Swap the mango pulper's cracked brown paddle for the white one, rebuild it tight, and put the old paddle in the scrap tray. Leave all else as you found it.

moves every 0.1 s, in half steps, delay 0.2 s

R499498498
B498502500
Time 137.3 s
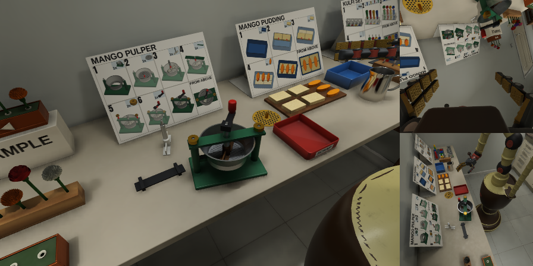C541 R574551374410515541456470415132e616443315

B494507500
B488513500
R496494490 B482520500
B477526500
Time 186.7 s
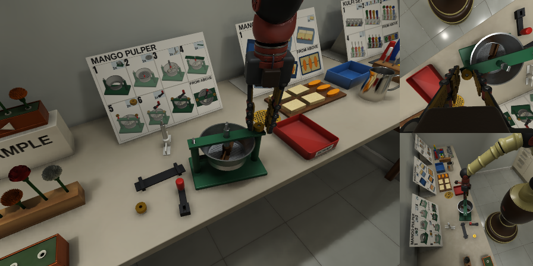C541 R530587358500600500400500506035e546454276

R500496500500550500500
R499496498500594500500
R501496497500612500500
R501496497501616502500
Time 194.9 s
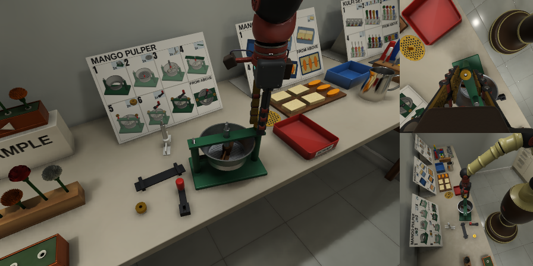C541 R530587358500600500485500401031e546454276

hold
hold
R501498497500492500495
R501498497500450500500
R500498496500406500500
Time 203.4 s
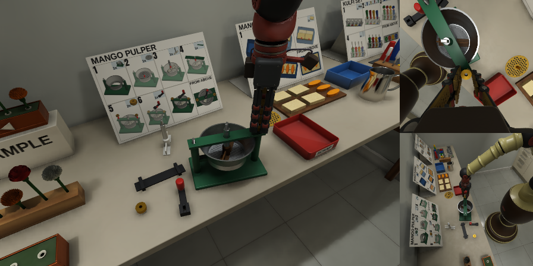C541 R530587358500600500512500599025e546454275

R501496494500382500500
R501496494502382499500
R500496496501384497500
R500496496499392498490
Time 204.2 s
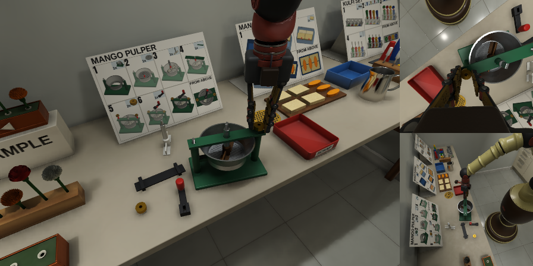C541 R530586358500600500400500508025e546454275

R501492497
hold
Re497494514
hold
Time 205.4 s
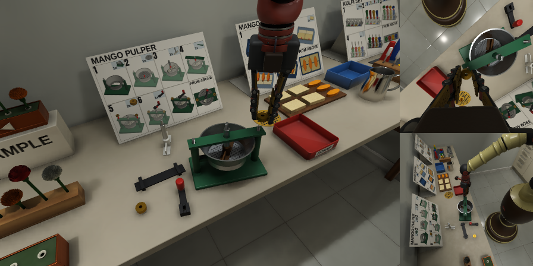C541 R532579359500600500403500525025e547451273

R518496506500594500500
R516494507500596500500
R516496507502596499500
R517498508502598499500
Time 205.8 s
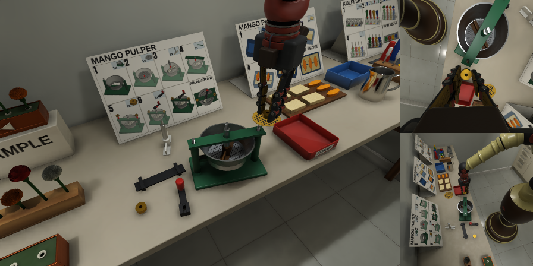C541 R535579362500600500438500579025e549452275

R516498507500598500500
R516500507501596502500
R516506507501596502500
R516520507500596500500
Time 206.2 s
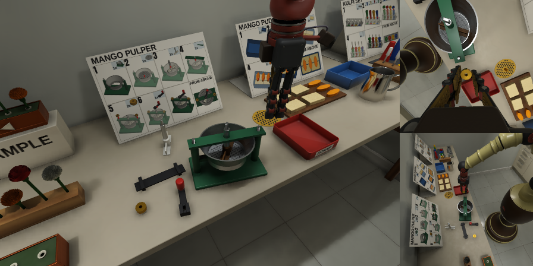C541 R539579364500600500507500600025e550452276

R516534507500598500500
R514546508500598500500
R514550508501596502500
R515556505501596502500
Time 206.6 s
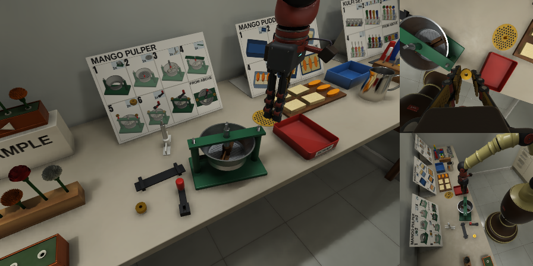C541 R542584366500600500572500570025e551455279

R515560505502596499500
R515566505502596499500
R514566508503592501500
R513558506501582502500
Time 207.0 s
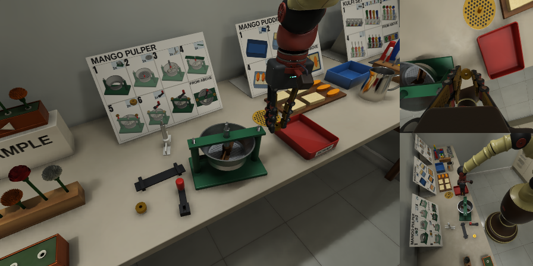C541 R545597368500600500600500504025e552462286

R510548501500568500500
R507532500502548499500
R504520500502532499500
R500506500503516501500
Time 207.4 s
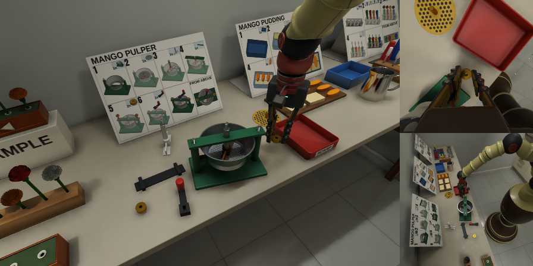C541 R548611369500600499584500446025e553469293

R499500498
R501496497500500500500
hold
R499496498
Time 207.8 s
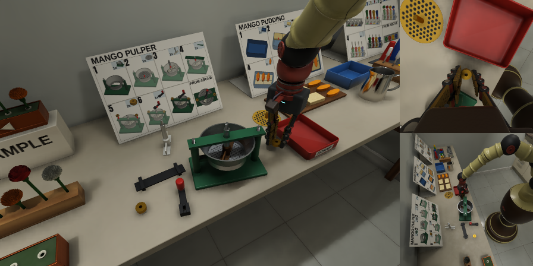C541 R549614370500600501575500434025e553471294

hold
hold
R498496497
R498496497500502500500
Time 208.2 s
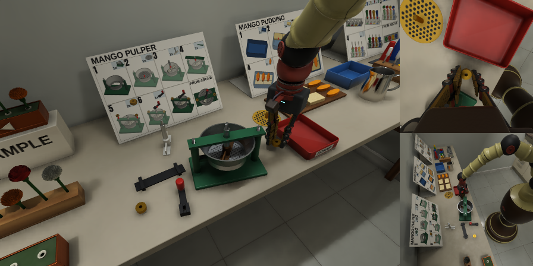C541 R549614370500600500575500434025e553471294

hold
hold
R499508498
R501518497
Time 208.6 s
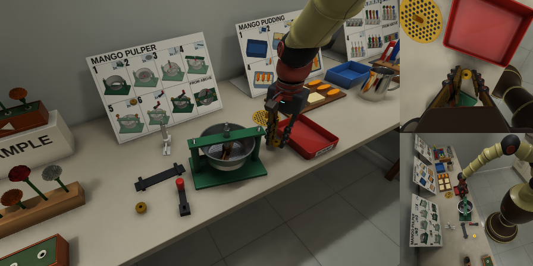C541 R548614370500600500574500433025e553471294

R501520497
R499512498501500502517
R499506498
R501502497
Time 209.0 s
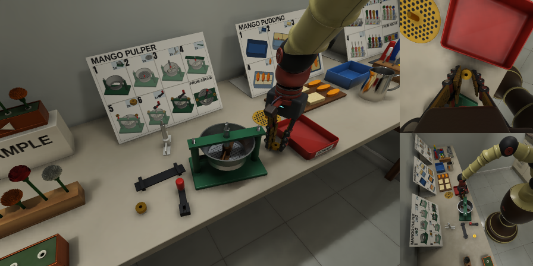C541 R548618370500600500574500433025e553473295

hold
hold
hold
hold
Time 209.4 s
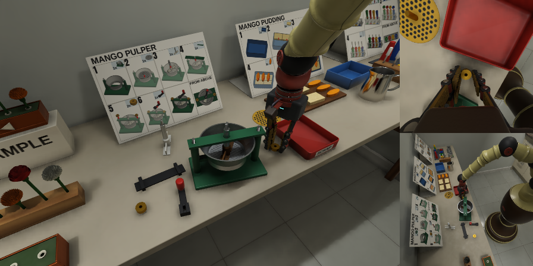C541 R548619370499600500574501433032e553474296

hold
hold
R498474497
R498450497500498500506
R501426497502484499500
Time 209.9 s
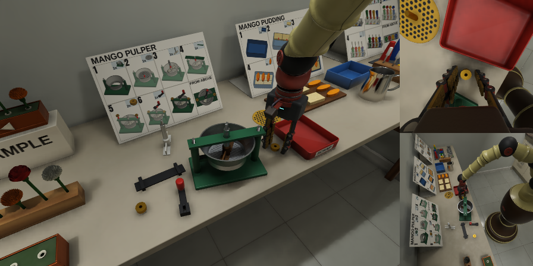C541 R549619370499600500574500433042e554474296

R501416497500466500500
R500402500500446500500
R499396498499430498500
R496394498499420498500
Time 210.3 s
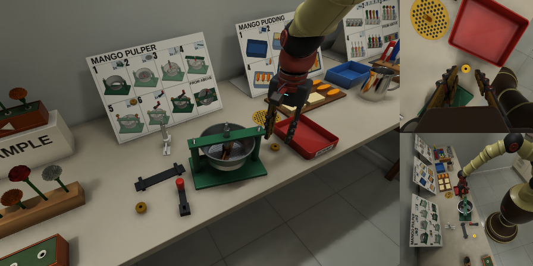C541 R548606369499600501582501443045e554466290

R490396495499414498500
R479408489499410498500
R466422486499406498500
R450446479499404498500
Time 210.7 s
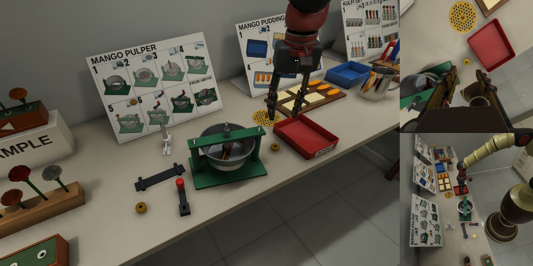C541 R548584369500600501600500497048e554456281

R437464473500404500500
R423484467498406501500
R418494466500406500500
R415502466500408500500
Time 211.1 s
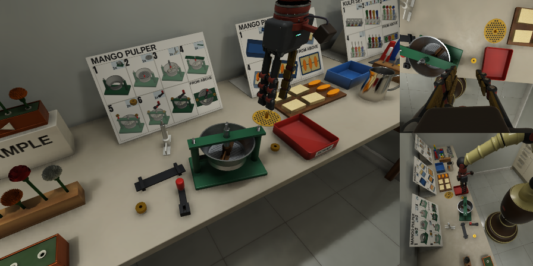C541 R538572365500600501577499563048e550450274

R415504466500410500500
R425508466498422501500
R438510472498436501500
R455508481500454500500
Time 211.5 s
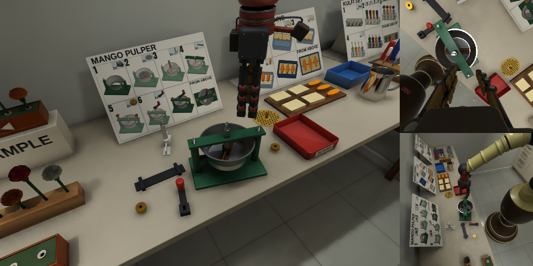C541 R519572358500600500518499598048e543449270

R471504487501470502500
R488500491499484503500
hold
hold
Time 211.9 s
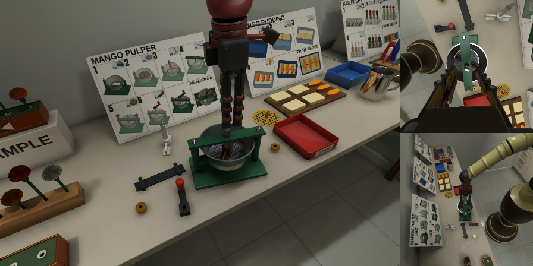C541 R508574354501600500481500598048e538449269

hold
hold
hold
R504498500
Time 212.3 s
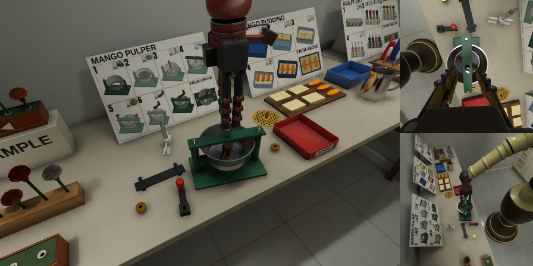C541 R508575353500600500479500598048e538449269

hold
hold
hold
R503512501
R502530503
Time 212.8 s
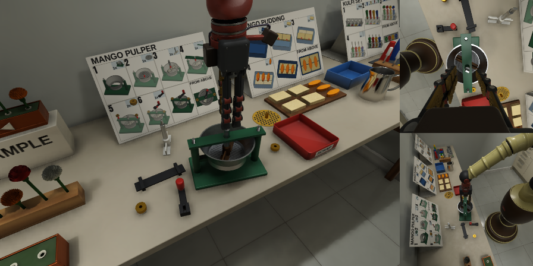C541 R508575353500600500479500598048e538450269

R502544503
R501546502
R503542498
R503532498
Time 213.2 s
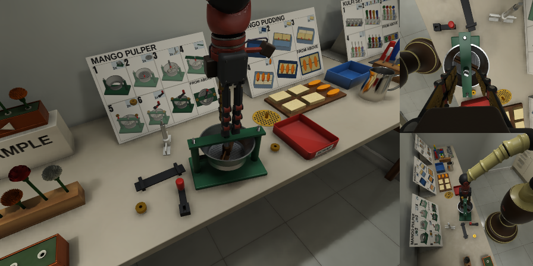C541 R508582354500600499479501598048e537452272

R503520498
R502512499502500499476
R502506499
R501502497
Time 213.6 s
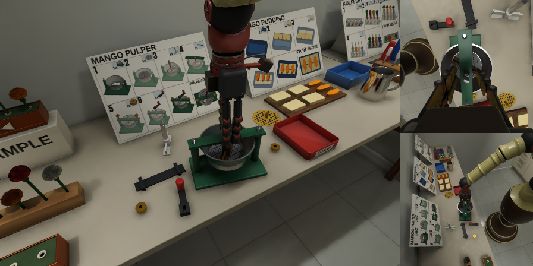C541 R508589354500600500479500598048e536455275

hold
hold
hold
hold
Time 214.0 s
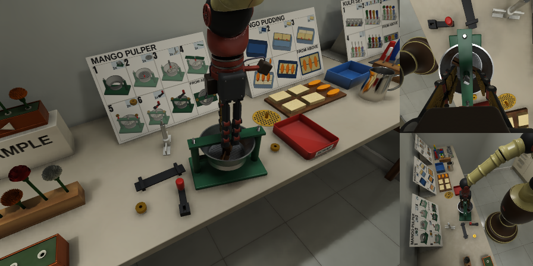C541 R508590354500600500479500598044e536456276

hold
hold
R503476498
R503450498500500500490
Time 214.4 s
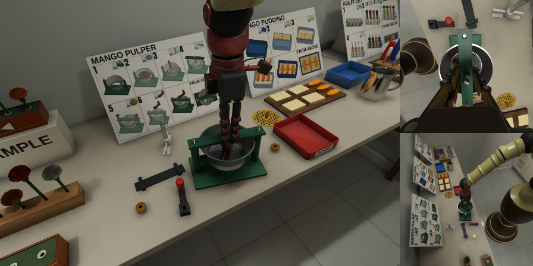C541 R508590354500600500479500598032e536456276

R502426499
R502420503
R504430521
R504448549
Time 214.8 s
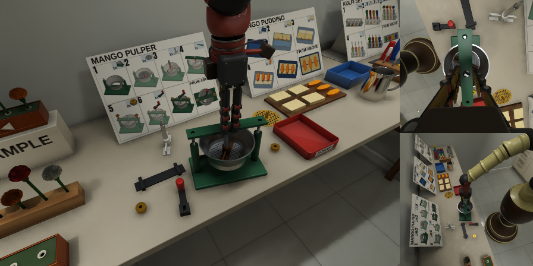C541 R508579354500600500479500598031e537452272

R506478578
R508504596
R507534592
R506556578
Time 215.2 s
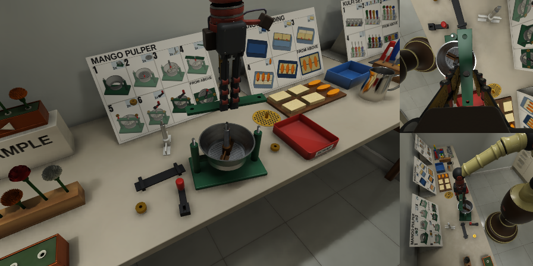C541 R509571367501600499479501598031e538453276

R506576560
R504586549
R503594538
R502596534
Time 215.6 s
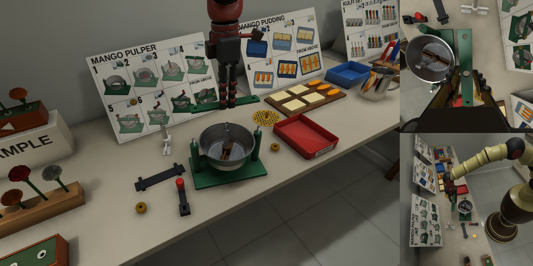C541 R510585383501600499479502598031e536467291

R503592528
R504584526
R503564517
R502542511
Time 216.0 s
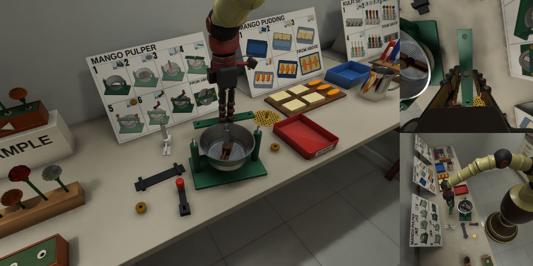C541 R510606391501600499479501598031e534482302

R502516503
hold
hold
R499496498
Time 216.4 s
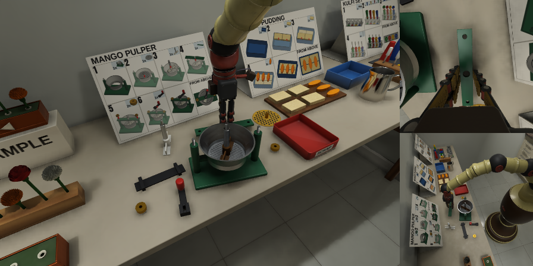C541 R510615394500600500479500598031e534490306

R499500498
R499510498
R498518497501500502500
R500518496
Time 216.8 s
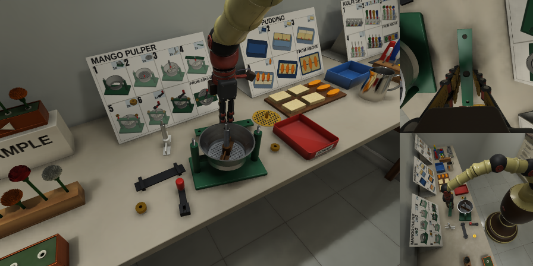C541 R510615394500600500479500598031e533490306

R501514497500500500517
R501506497
R501502497
hold
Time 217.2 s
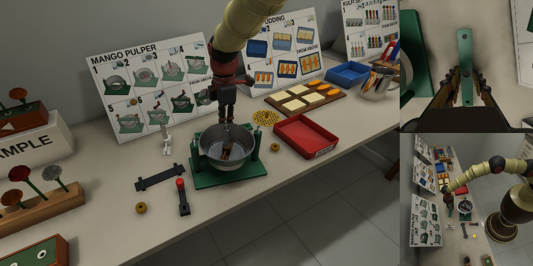C541 R510619394500600500479500598031e533492307

hold
hold
hold
hold
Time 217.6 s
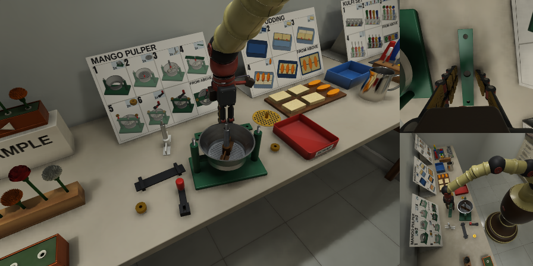C541 R510620393500600500479500598048e533493308

hold
R501474497
R501450497501502502490
R500424493504510502500
R502412485505522504500
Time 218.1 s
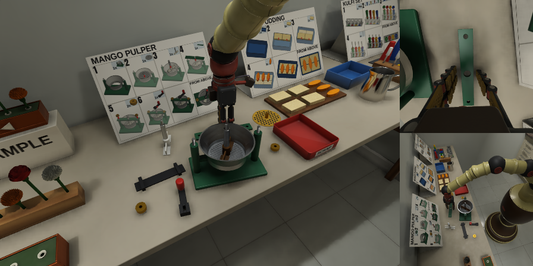C541 R510618393500600500479500598048e533492307

R501400483508532505500
R502398480508538505500
R501396476507542507500
R502398473507544507500
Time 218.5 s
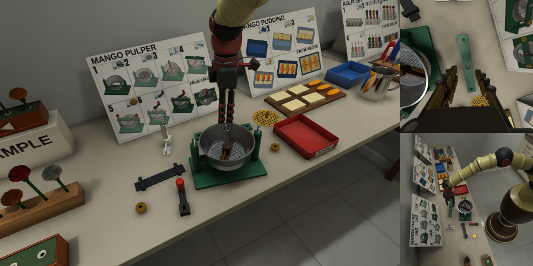C541 R510600391498600505494495600043e535478299

R503402463509550511500
R501410448510558513500
R501434426511566517500
R501462410513570520500
